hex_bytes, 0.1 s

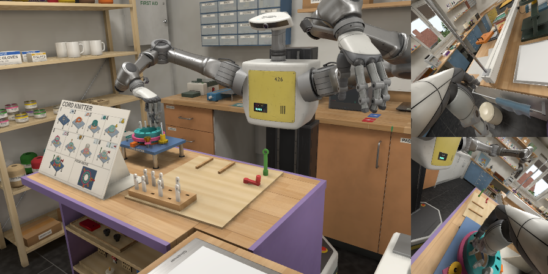R -230 359 1436, 8 100 -6, 75 -10 -66, 0, tips 17 40 134, 18 60 135, 7 48 68, -11 47 60. L 315 166 758, 0 100 0, -14 0 99, 104, tips 9 10 133, 25 -112 135, 6 -113 135, -11 -113 131. Base. Camera 1362, -1 30 96, 100 5 0

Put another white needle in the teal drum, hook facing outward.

800800800800800800FFF8007F18007FF81D803800800800800800800800800800800800800000800800800800800800800800800800800800800800800
